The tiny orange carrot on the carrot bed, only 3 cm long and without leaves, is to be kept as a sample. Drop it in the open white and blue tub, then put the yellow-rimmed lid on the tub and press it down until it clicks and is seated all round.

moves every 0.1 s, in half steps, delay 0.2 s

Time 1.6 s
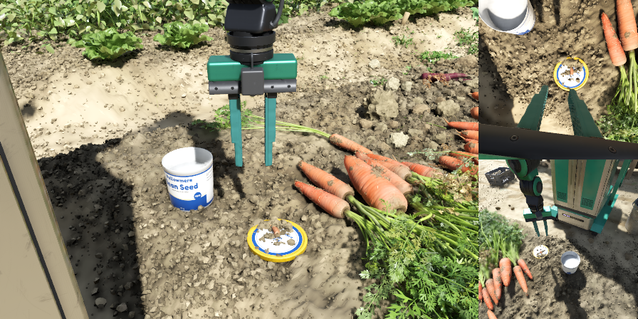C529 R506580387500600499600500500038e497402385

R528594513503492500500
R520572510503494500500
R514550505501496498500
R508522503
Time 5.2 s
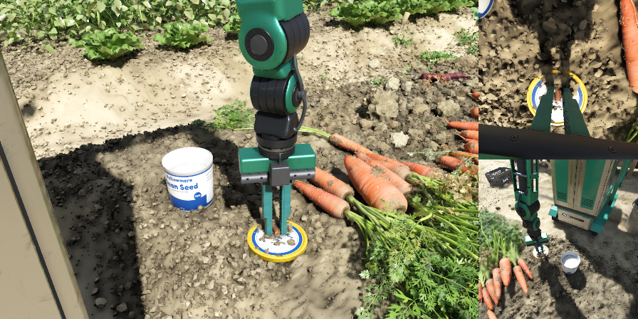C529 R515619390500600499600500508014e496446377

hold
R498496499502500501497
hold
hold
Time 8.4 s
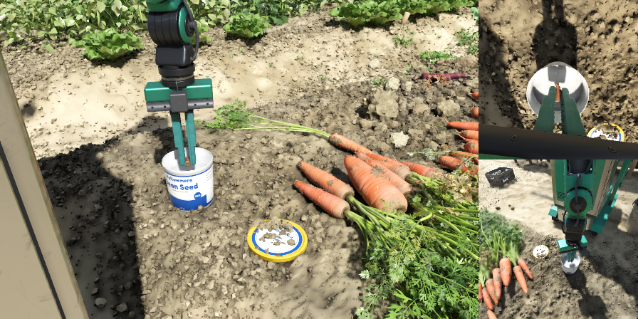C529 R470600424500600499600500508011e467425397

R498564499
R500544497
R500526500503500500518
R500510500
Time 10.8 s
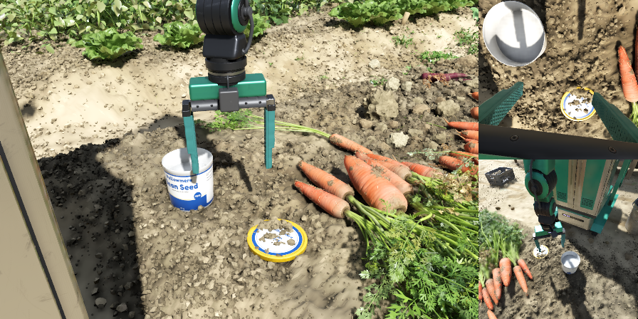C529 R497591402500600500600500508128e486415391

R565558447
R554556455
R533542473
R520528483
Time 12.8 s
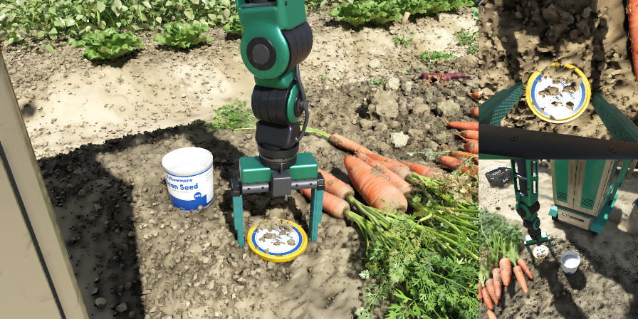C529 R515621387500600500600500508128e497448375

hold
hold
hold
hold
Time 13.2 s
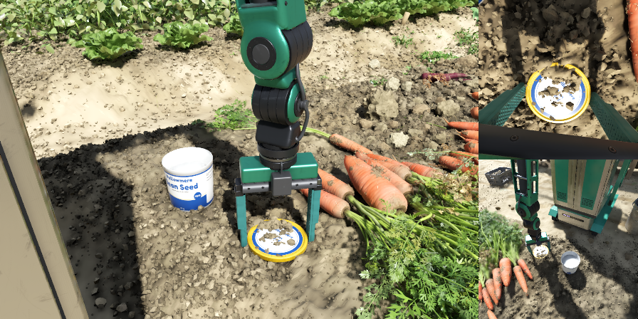C529 R515621387500600500600500508117e497448375

hold
hold
R500486500
R497472500
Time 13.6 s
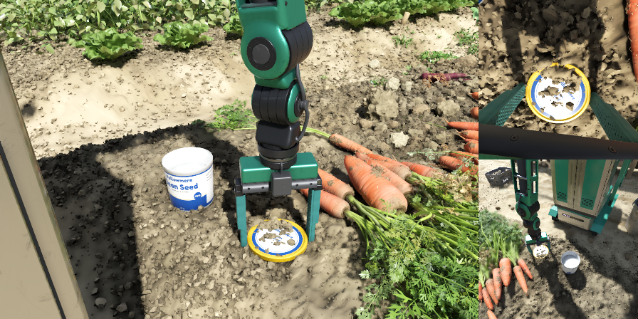C529 R515621387500600500600500508117e497448375

R494446505
R488426506
R479408514
R466404519
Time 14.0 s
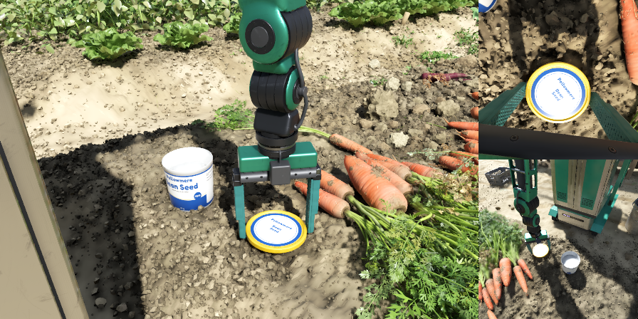C529 R514614388500600500600500508117e497442377

R453410529
R439420537
R428440546
R417454553
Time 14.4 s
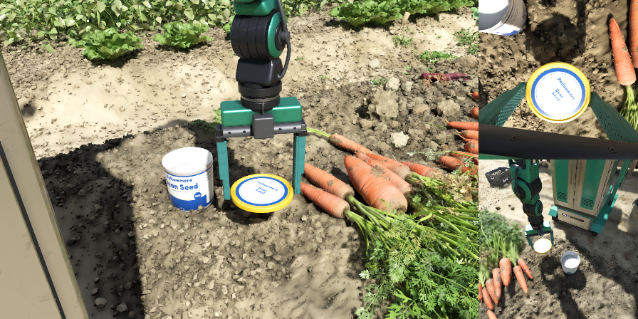C529 R507595393500600500600500508117e495423385

R412470557
R412482557
R419492551
R428496546
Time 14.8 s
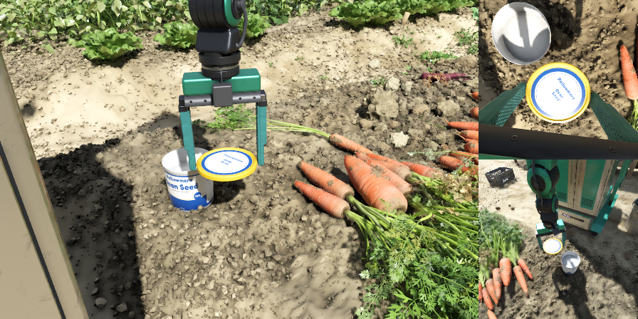C529 R490587404500600500600500508117e485413392

R446498535
R467498520
R483498510
hold
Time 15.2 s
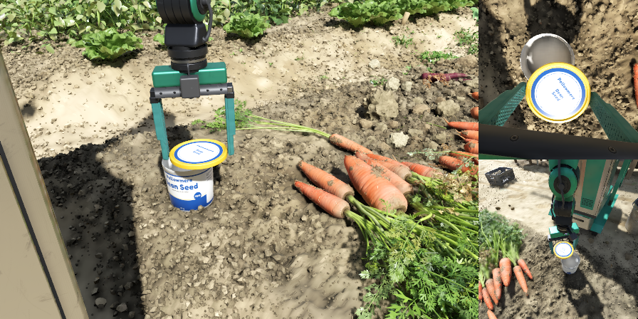C529 R477587413500600499600500508117e474412397

hold
hold
hold
R493500510
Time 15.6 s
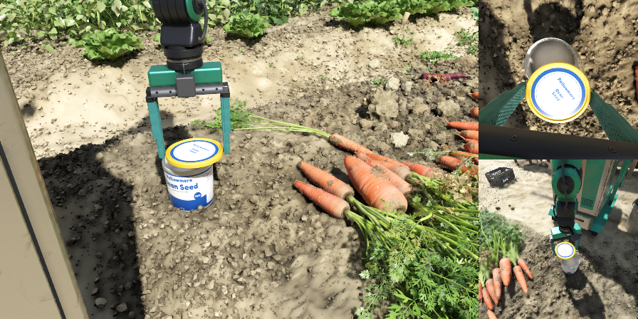C529 R476587414500600500600500508117e473412397

R485502524
R474506541
R470510550
R475522539
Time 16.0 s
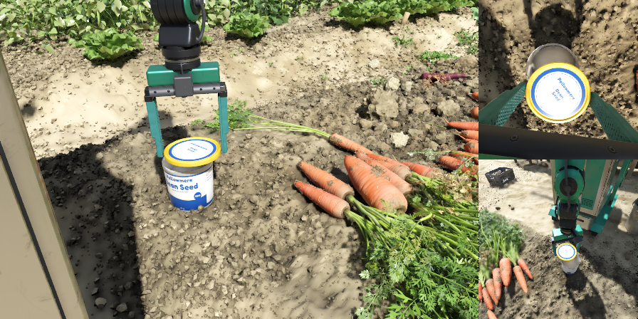C529 R474587417500600500600500508117e472413397

R487530518
R495530504
R499520502
R500514500
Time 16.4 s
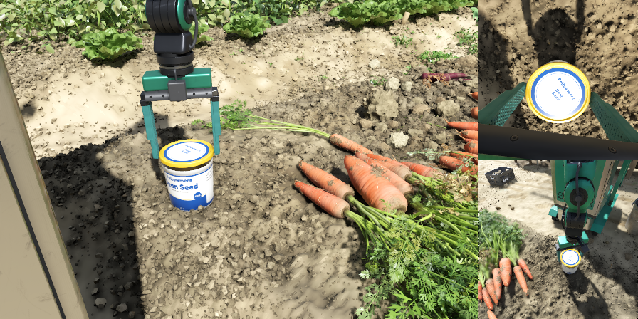C529 R470593424500600499600500508117e467419398

R500510500
hold
hold
hold
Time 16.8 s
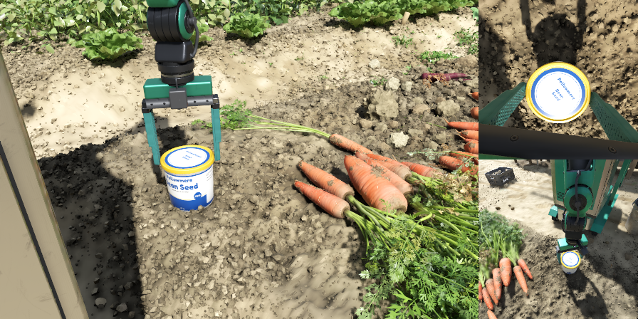C529 R470596424500600500600500508117e467424398

hold
R500500497
R500502497
hold
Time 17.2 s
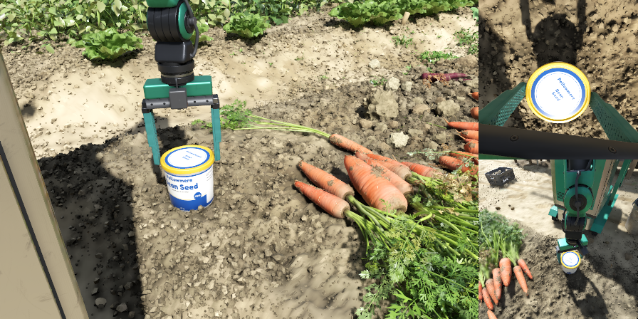C529 R470596424500600500600500508117e467424398

hold
R498498499
hold
hold
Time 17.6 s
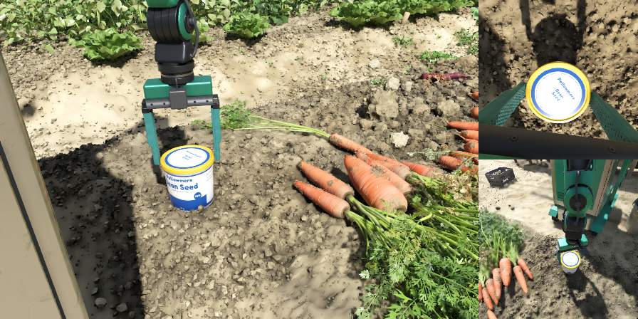C529 R470596424500600500600500508117e467424398

hold
R501498498500500500511
hold
hold
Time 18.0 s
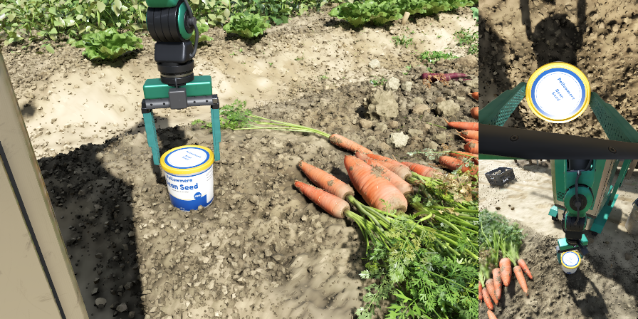C529 R470596424500600500600500508117e467424398

hold
hold
hold
R498494499
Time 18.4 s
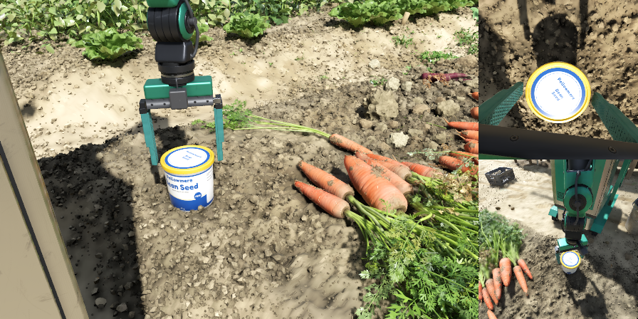C529 R470596424500600500600500508128e467424398

R498490499
R500484500
R501482498
R501482498
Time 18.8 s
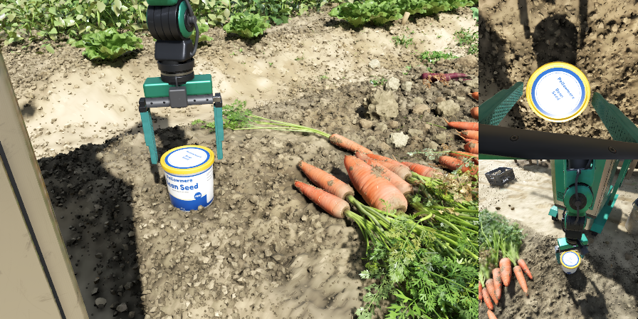C529 R470595424500600500600500508128e467423398

R500488500
hold
hold
R498498499500500500460
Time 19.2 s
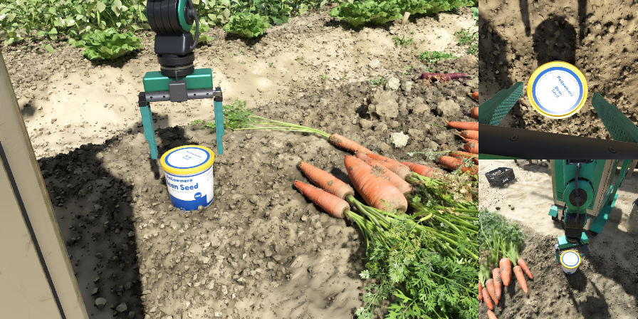C529 R470592424500600500600500508128e467420398

R498498499500500500460
R498498499501500498460
hold
hold
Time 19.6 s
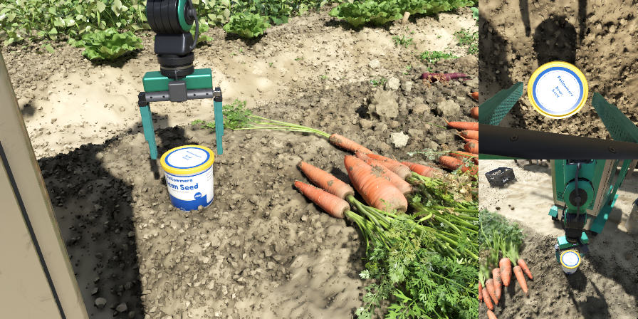C529 R470592424500600500600500508128e467420398

R501498498500500500487
R501500498
R501506498
R498510499
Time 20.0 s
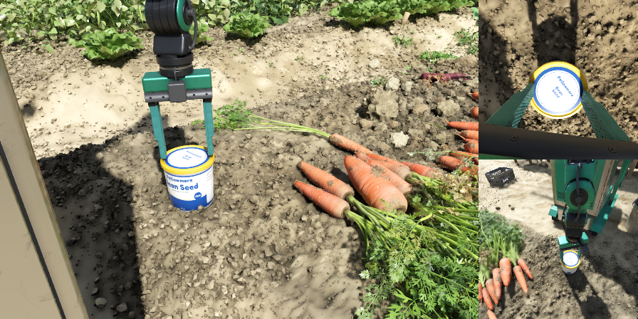C529 R470592424500600500600500508088e467420398

R498510499
R498512499
R498516499
R498520499
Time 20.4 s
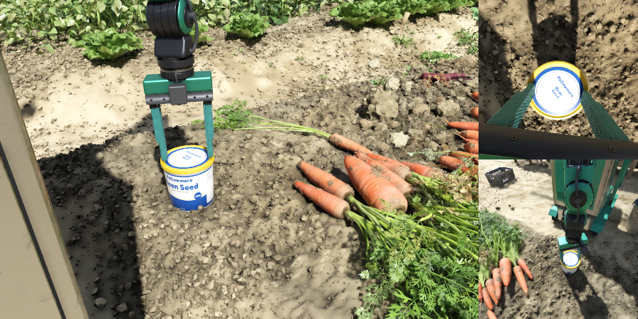C529 R470594424500600500600500508086e467421398

R498524499
R500524500
hold
hold
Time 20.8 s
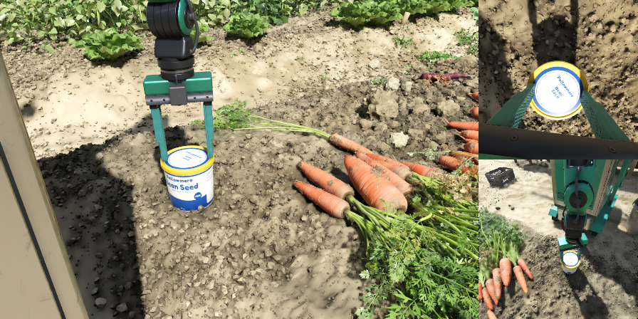C529 R470594424500600500600500508086e467422398

R498516499
R498502499500500500505
R498478499
R498448499501500498524
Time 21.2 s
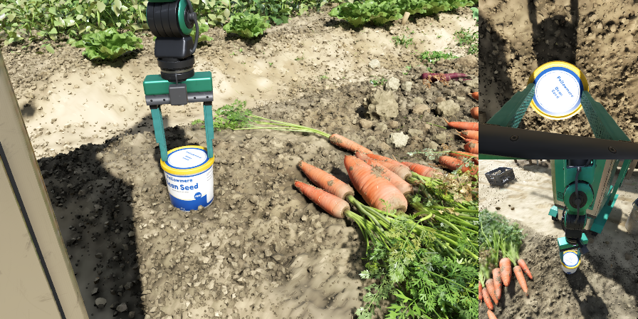C529 R470594424500600500600500508086e467422398

R500418503503500500500
R500408500500500500527
R501412498
R498426499500500500504
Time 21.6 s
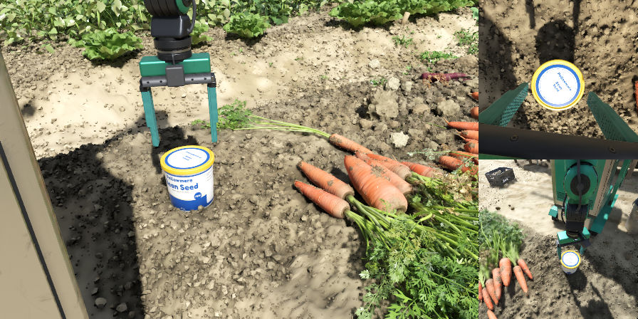C529 R470582424500600500600500508122e468412399

R498448499
R498468499
R498482499
hold
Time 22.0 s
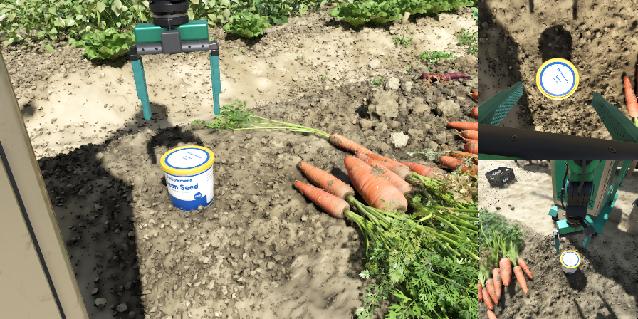C529 R470569424500600501600500508128e468397399

hold
hold
hold
hold
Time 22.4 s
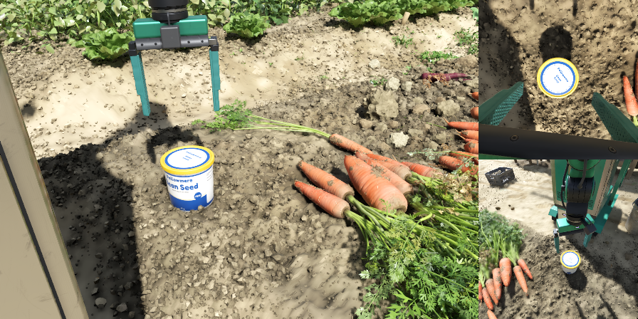C529 R470568424500600500600500508128e468395399

hold
hold
hold
hold
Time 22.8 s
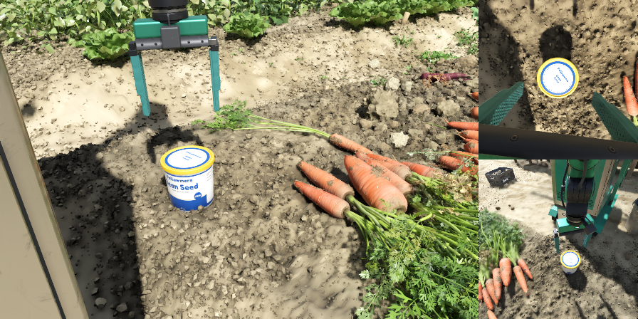C529 R470568424500600500600500508128e468395399

hold
hold
hold
hold
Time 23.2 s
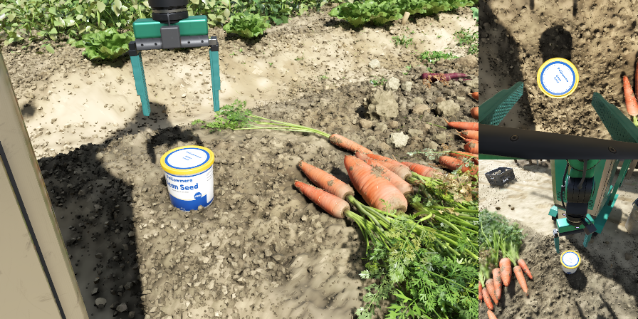C529 R470568424500600500600500508128e468395399

hold
hold
hold
hold
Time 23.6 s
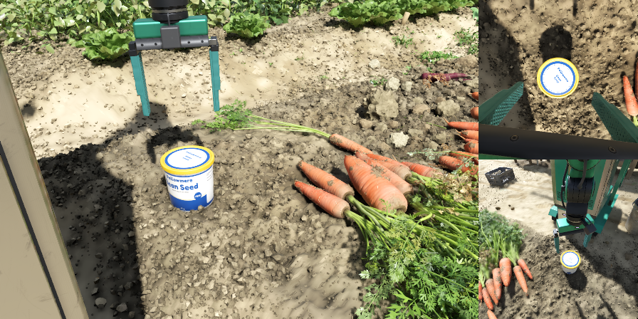C529 R470568424500600500600500508128e468395399

done
